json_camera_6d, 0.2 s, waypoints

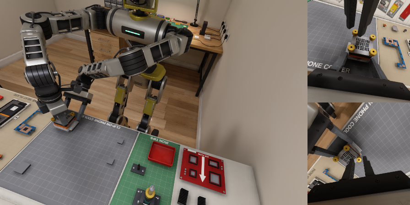R -357 67 573, -13 70 70, 67 58 -46, 25. L -372 58 656, -29 95 -12, -96 -27 10, 66. Base. Camera 571, 13 -70 -70
{"right": {"position": [-0.357, 0.067, 0.573], "rotation": [0.730, -0.414, 0.545, 0.672, 0.582, -0.458], "gripper": 0.025}, "left": {"position": [-0.372, 0.058, 0.656], "rotation": [-0.064, -0.149, -0.987, -0.956, -0.275, 0.103], "gripper": 0.066}, "base": [0.000, 0.000, 0.000]}

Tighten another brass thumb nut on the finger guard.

{"right": {"position": [-0.360, 0.073, 0.580], "rotation": [-0.329, -0.696, 0.638, 0.936, -0.150, 0.319], "gripper": 0.025}, "left": {"position": [-0.372, 0.058, 0.655], "rotation": [-0.063, -0.151, -0.987, -0.955, -0.277, 0.103], "gripper": 0.050}, "base": [0.000, 0.000, 0.001]}
